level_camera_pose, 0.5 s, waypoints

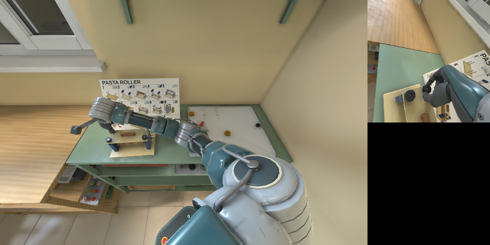R -363 495 361, 2 100 1, -77 1 64, 9, tips 13 30 124, 15 64 125, 7 44 67, -10 40 60, -21 40 54. Base. Head -39 50. Camera 618, 0 77 64, 100 0 0
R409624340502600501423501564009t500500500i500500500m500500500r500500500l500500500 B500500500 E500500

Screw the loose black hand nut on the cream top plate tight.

R409623340501600501498499600000t505513496i502486496m500501496r500502497l500502497
